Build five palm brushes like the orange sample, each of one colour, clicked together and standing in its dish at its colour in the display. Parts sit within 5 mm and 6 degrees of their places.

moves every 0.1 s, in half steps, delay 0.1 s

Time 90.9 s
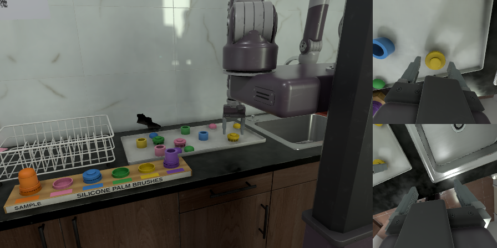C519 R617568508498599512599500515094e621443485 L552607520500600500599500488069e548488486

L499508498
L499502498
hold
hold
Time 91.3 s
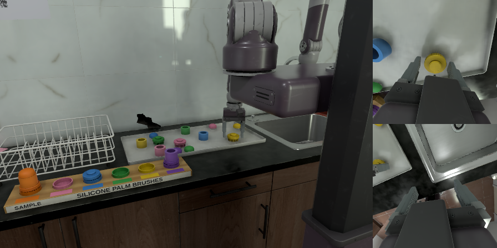C519 R617568508498599512599500515094e621443485 L552610520500600500599500488069e548491487

L499498498500498500480
hold
hold
hold
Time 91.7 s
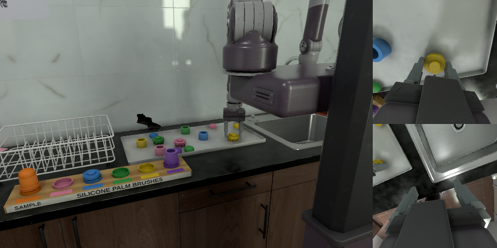C519 R617568508498599512599500515094e621443485 L552610520500600500599500489053e548491487

L499494498
L499478498500500500495
L496456495
L481434483500496500500
L462424469500492500500
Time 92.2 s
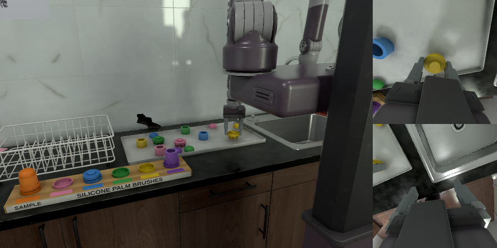C519 R617569509498599512599500515094e621443485 L552606520500600500599500489053e548487486

L439436454499486498500
L425454444497480499500
L417468438498476501500
L414474437499474503500
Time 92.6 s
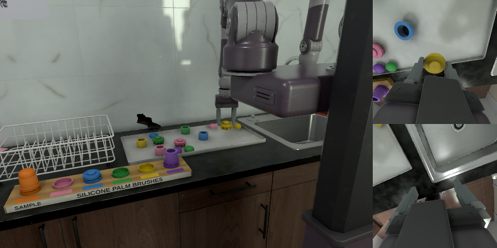C519 R617568508498599512599500515094e621443485 L538591510501600501600499501053e536468481

L415478434498474501500
L415480434498472501500
L413484435499470503500
L413488435498468501500
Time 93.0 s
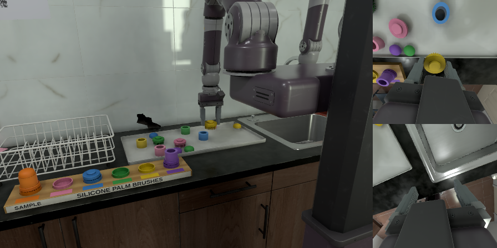C519 R617569508498599512599500515094e621443485 L519586497500600500598500522053e521461475

L413490435500466500500
L413492435501464502500
L415496434498464501500
L416500436498464501500
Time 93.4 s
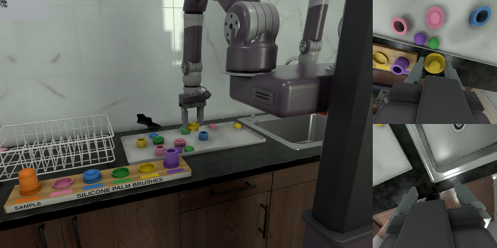C519 R617568508498599512599500515094e621443485 L503585485500600501590499543053e509459469

L416504436498464501500
L416506436498464501500
L416510436499464503500
L416514436501464502500
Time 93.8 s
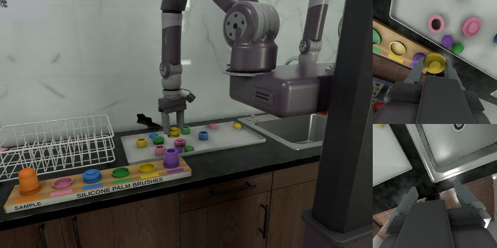C519 R617568508498599512599500515094e621443485 L484585471501600500575499566053e494459459

L416516436500466500500
L416520436498468501500
L422524441499470503500
L436528451499476503500
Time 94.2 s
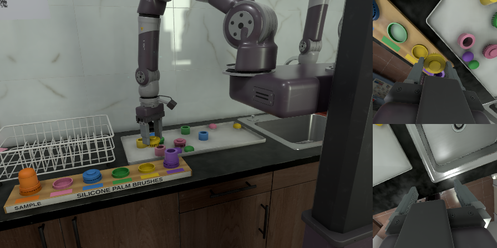C519 R617568508498599512599500515094e621443485 L466589458501600500556499583053e481464447

L462526469499484503500
L485522486
L496516495500498500500
L501508497
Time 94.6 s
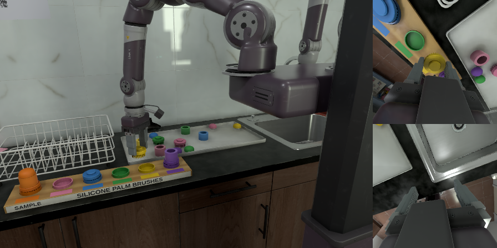C519 R617568508498599512599500515094e621443485 L456595451500600500546500589053e474470442

hold
hold
hold
hold
hold
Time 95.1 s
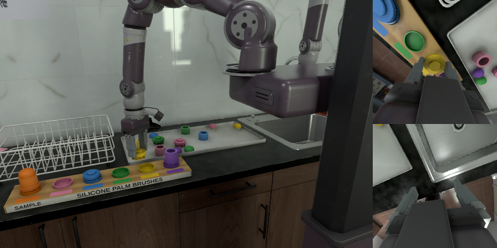C519 R617568508498599512599500515094e621443485 L456597451500600500545500589053e474472442

L504498501
hold
hold
hold
L513500493
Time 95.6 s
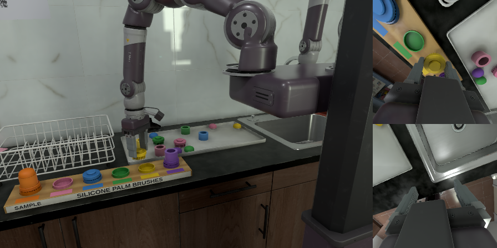C519 R617568508498599512599500515094e621443485 L457597451500600500545500589053e474472442

L523502488
L529506486
L530508483
L525512487
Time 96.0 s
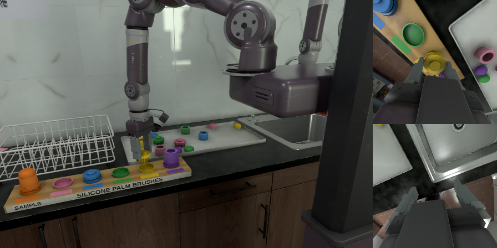C519 R617568508498599512599500515094e621443485 L461598449500600500545500589053e474472442

L518516490
L511518494
L503518497
L501520497
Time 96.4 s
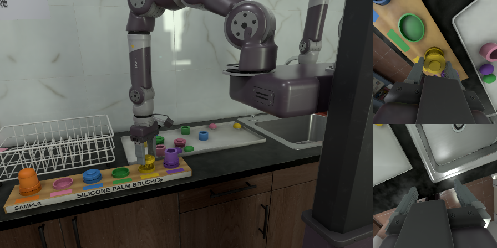C519 R617568508498599512599500515094e621443485 L464602447500600500545500589053e474474442

L502520499
L502516499
L502510499
L502504499
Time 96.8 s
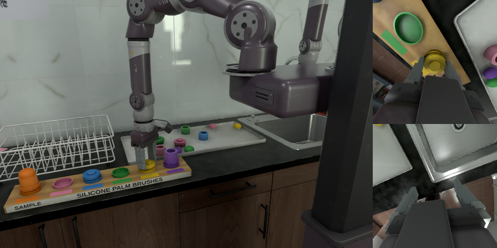C519 R617568508498599512599500515094e621443485 L464606447500600500545500589053e473479442

L502500499501502502500
hold
hold
L501500497500500500514
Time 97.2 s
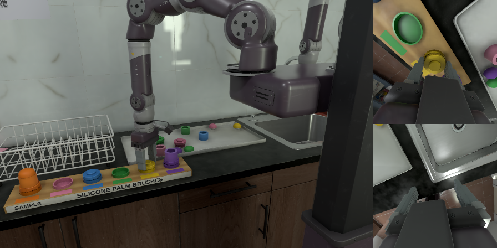C519 R617568508498599512599500515094e621443485 L464607447500600500546500589053e473480442

hold
hold
hold
L502494499
L504476501
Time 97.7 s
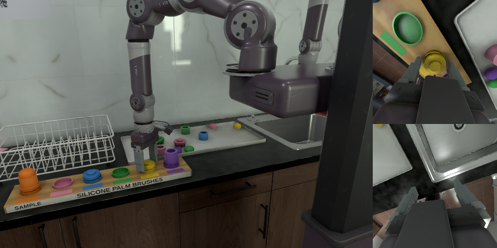C519 R617568508498599512599500515094e621443485 L464607447500600500546500589067e473480442

L510458509500504500500
L528458537500516500500
L549468567500528500500
L559482583500534500500
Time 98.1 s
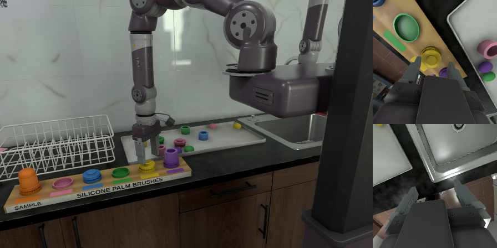C519 R617568508498599512599500515094e621443485 L467600451500600500551500586067e476473445

L563494588500536500500
L564498590500536500500
L565498587500536500497
L565498589500536500500
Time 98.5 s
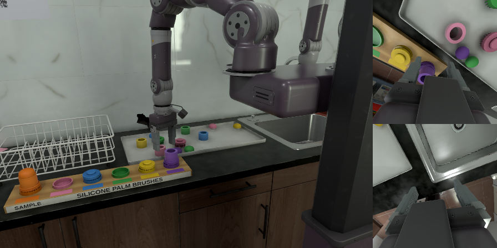C519 R617568509498599512599500515094e621443485 L481598473499600500574501567065e492472464

L565500589500534500500
L565500589501532497500
L564498590501530497496
L564498590502528499500
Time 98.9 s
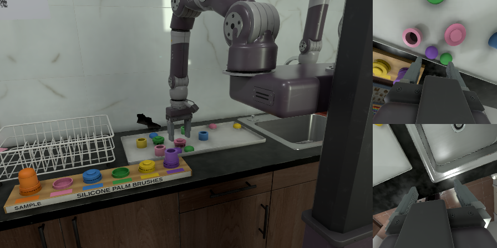C519 R617568508498599512599500515094e621443485 L495598492499600499588501547060e507474475

L564498590502528499500
L564498592502526499500
L564498590501524497500
L560502585501520497500
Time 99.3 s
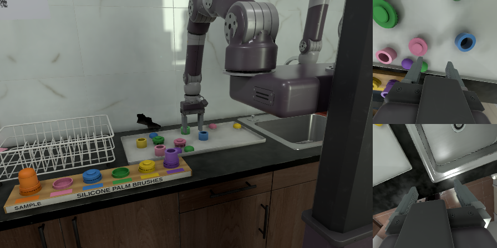C519 R617568508498599512599500515094e621443485 L509598513499600500596501528060e519479482

L554506574502518499500
L536514547502512499500
L516518520
L504516505
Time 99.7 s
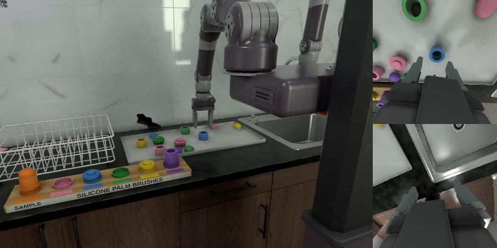C519 R617568509498599512599500515094e621443485 L518600526499600500598501518060e525486485

L500508500
L499504498
hold
hold
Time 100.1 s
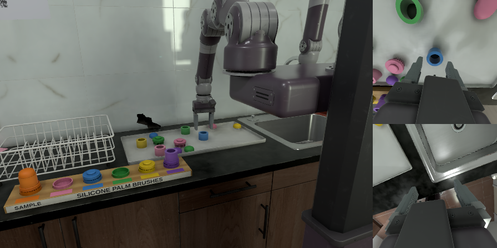C519 R617568508498599512599500515094e621443485 L518602526500600500598500517060e525488486

hold
hold
L499498498
L497498497
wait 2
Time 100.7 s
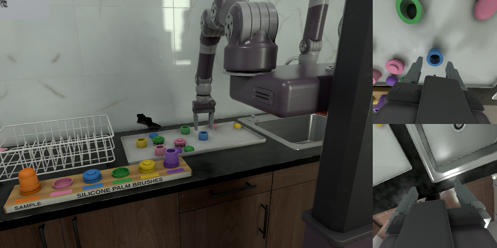C519 R617568508498599512599500515094e621443485 L518602526500600500598500517060e525488486

hold
L499514498
L500530500
L498536501
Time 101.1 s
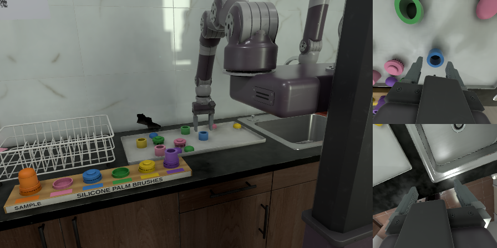C519 R617568508498599512599500515094e621443485 L518605526500600500598500517060e525489486

L498534501
L500522500
L499508498
L499502498
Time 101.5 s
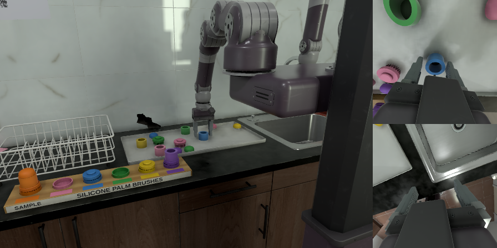C519 R617568508498599512599500515094e621443485 L518611527500600500598500517060e525497486

hold
hold
L501498497500500500471
hold
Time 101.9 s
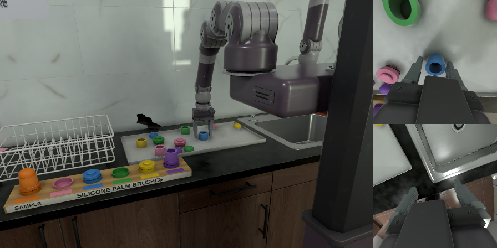C519 R617568508498599512599500515094e621443485 L518611527500600500598500517058e525497486

hold
hold
L499494498
L499476498
L496456495
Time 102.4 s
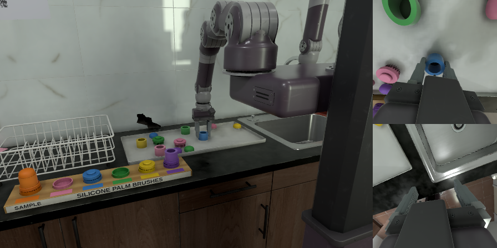C519 R617568508498599512599500515094e621443485 L518611527500600500598500517044e525497486

L484436480500496500500
L467426465500490500500
L448436448497484499500
L434454434497480499500
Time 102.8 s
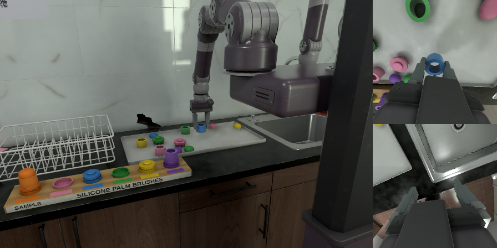C519 R617569508498599512599500515094e621443485 L514598524500600501598500521044e522483484

L428466428498478501500
L427472424498476501500
L428476423498474501500
L428478422498474501500
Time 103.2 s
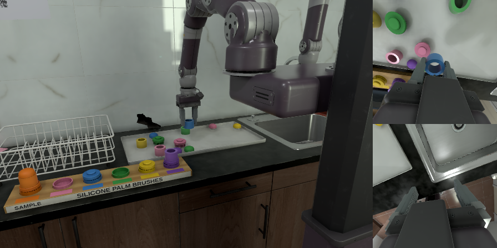C519 R617568508498599512599500515094e621443485 L499590509500600501593499537044e511471477

L430480421498472501500
L430480421498472501500
L430484421498472501500
L429486419498470501500
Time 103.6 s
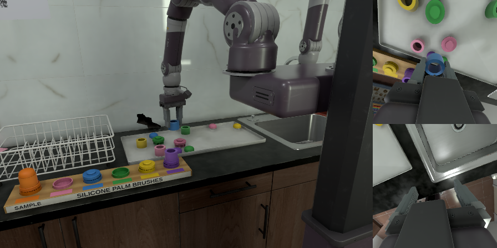C519 R617568508498599512599500515094e621443485 L482585490500600501582499557044e497463464

L431488418498468501500
L431490418498468501500
L431494418499470503500
L430494421499470503500
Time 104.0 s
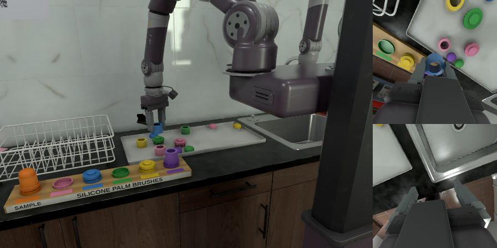C519 R617568508498599512599500515094e621443485 L468583475501600500568499573044e488461455

L426496422498468501500
L423500425500470500500
L423502427500472500500
L422504430498472501500
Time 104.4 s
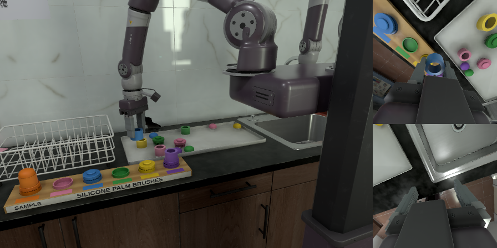C519 R617568508498599512599500515094e621443485 L452583459500600501550499587044e478462443

L417506434499474503500
L414508437499476503500
L412510442499480503500
L412514448499482503500
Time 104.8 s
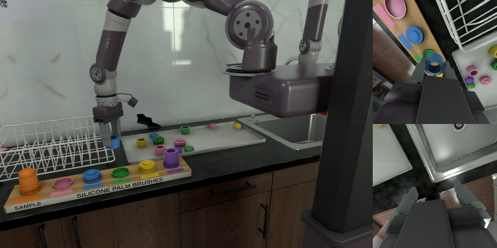C519 R617568508498599512599500515094e621443485 L434584445501600501532499595044e470468432

L418518455498484501500
L429522461500488500500
L455522475501492502500
L481520490
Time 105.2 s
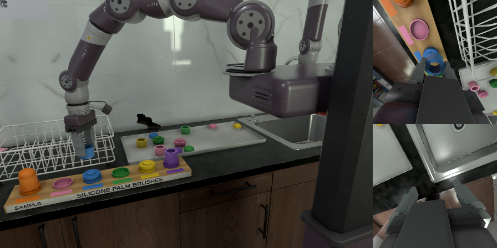C519 R617568508498599512599500515094e621443485 L416589435501600500521500598044e463481424

L496514495
L501506497
hold
hold
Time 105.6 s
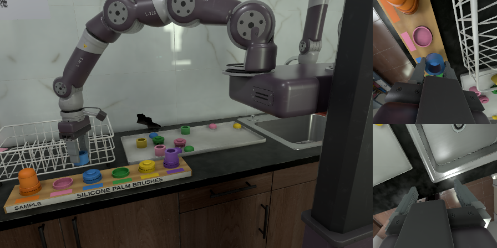C519 R617568508498599512599500515094e621443485 L413592434500600500520500598044e462486424

hold
hold
hold
L506496500
hold
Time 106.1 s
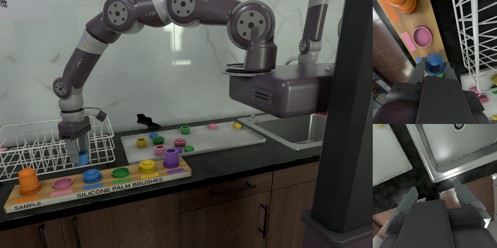C519 R617568508498599512599500515094e621443485 L413592434500600500520500598044e462486423

L504498501
hold
hold
L511498496
L523500494
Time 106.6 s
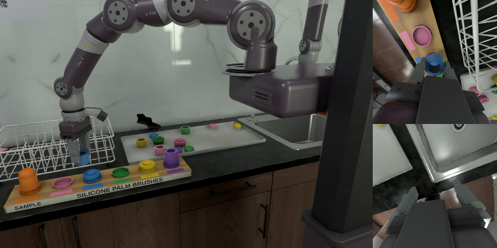C519 R617568508498599512599500515094e621443485 L413593434500600500520500598044e462485424

L530504494
L532508493
L526512495
L518516496
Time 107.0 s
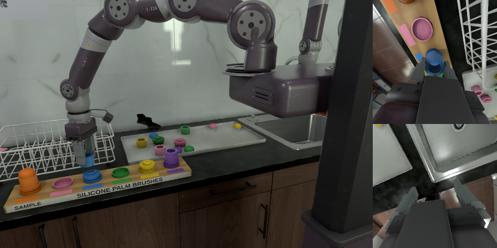C519 R617568508498599512599500515094e621443485 L419594433500600500520500598044e463483423

L511518496
L506518498
L502516499
L502514499
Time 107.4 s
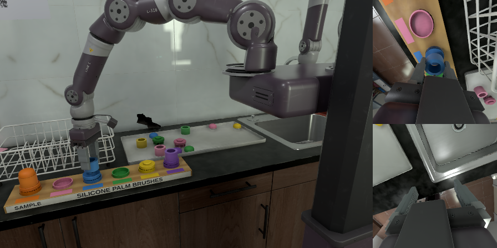C519 R617568508498599512599500515094e621443485 L421599432500600500520500598044e462486424

L504514499
L504516499
L502516499
L502520499
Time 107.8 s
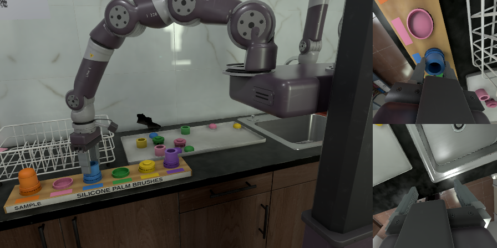C519 R617568508498599512599500515094e621443485 L421601432500600500520500598044e462489424

L502522499
hold
hold
L504524499
L504528499
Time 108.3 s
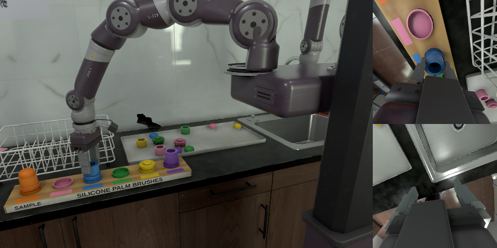C519 R618569508498599512599500515094e621443485 L421601432500600500520500598044e462489424

hold
L501528497
L501530497
hold
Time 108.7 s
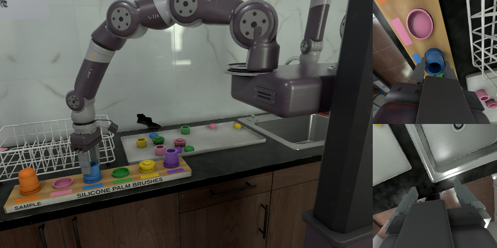C519 R618569508498599512599500515094e621443485 L421602432500600500520500598044e462490424

hold
L504518499
L504510499
L504508499
L504508499500500500515
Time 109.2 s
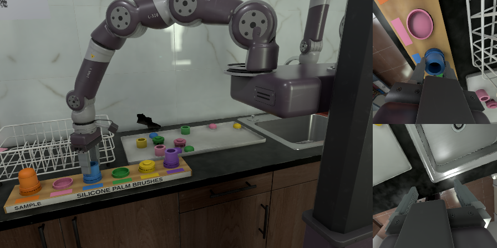C519 R617568508498599512599500515094e621443485 L421602432500600500520500598044e462489424

hold
hold
hold
L502492499
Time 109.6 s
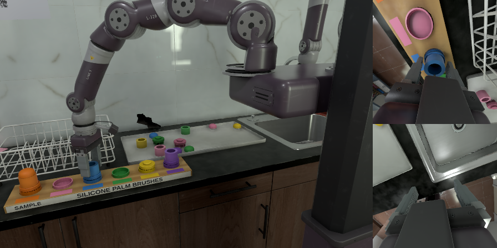C519 R617568508498599512599500515094e621443485 L421603432500600500520500598059e462489424

L504476499
L506454498
L512430504500502500500
L524414515500506500500
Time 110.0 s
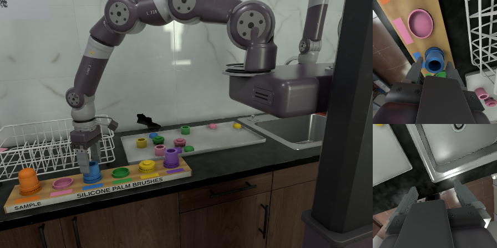C519 R617568508498599512599500515094e621443485 L421596433499600500520500598059e464480424

L549422531500510500500
L569440546501516502500
L579458557501520502500
L581470562501522502503
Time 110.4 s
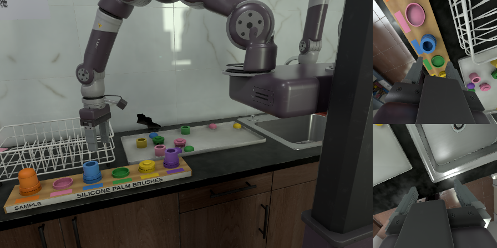C519 R617568508498599512599500514094e621443485 L430582439498600501527500596059e469466428

L579480568501524502500
L577486573501526502504
L572492578503528501500
L565498583503530501500
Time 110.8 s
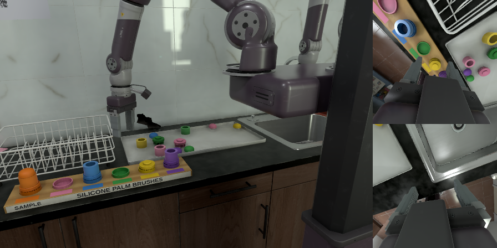C519 R617568508498599512599500515094e621443485 L447577454496600501544501590063e479458438

L558506588503530501500
Re500500500 L550514593503530501504e525514563
L540522596503528501500
L532528597504526501500
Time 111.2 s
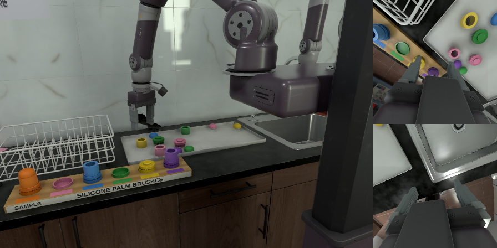C519 R617568508498599512599500514094e621443485 L460579476494600503565501576067e488460455

L524534598504522501500
L518538598505520502500
L514544595505518502500
L511548592504516501500
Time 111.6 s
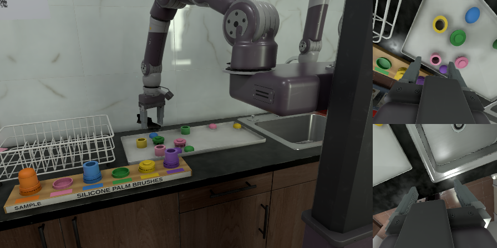C519 R617568508498599512599500515094e621443485 L464586494494600506575501566067e491468464

L508550584503514501500
L505548568503512503500
L504540541
L503528516
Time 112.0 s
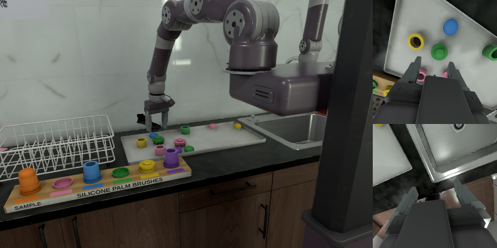C519 R617568508498599512599500515094e621443485 L466598513494600507582501558067e494487473

L501516504
L500508500
L502502499
hold
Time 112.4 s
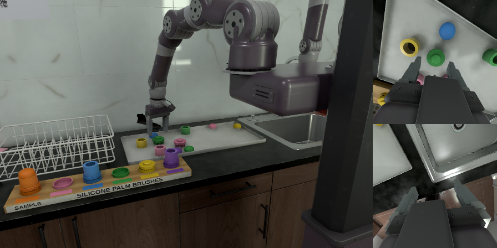C519 R617568508498599512599500515094e621443485 L466602515494599508582501557067e494490473

hold
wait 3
L499498498
L499498496
hold
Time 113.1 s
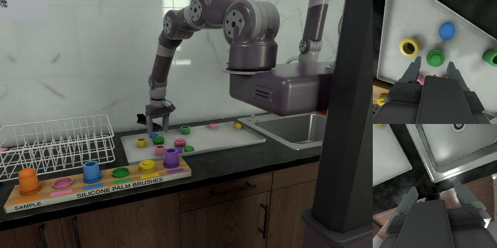C519 R617568508498599512599500515094e621443485 L466602515494599508582500557067e494490473

hold
hold
L501514502500502500500
L502528506502504499500
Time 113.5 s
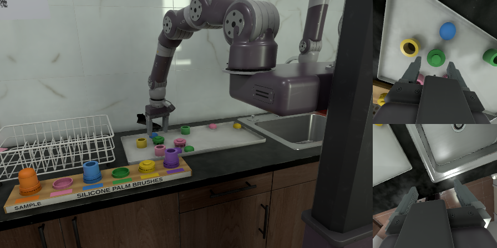C519 R617568508498599512599500515094e621443485 L466602515494599508582500557067e494490473

L503532503
L502530499500500500500
L499520498
L499508498
